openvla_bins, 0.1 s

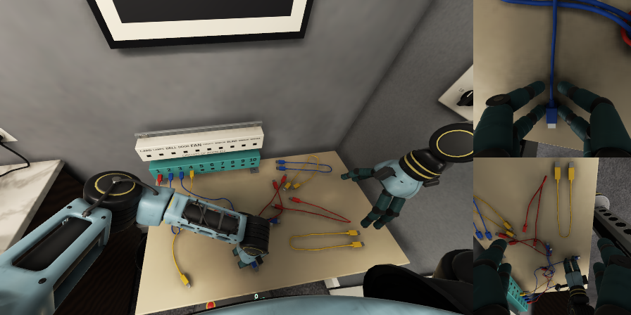R 326 107 465, -26 61 75, -2 77 -64, 112, tips 18 -66 131, 19 66 131, -19 66 131, -19 -66 131. L 44 319 584, 1 63 78, 91 -33 26, 15, tips 19 14 131, 19 -17 131, -19 -16 132, -19 15 131. Base. Camera 1449, 0 -63 -77

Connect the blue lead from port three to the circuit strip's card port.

128 128 128 128 128 128 255 128 128 128 128 128 128 128 128 128 128 128 128 128 128 128 128 128 128 16 128 127 128 128 129 128 128 128 128 128 128 128 128 128 128
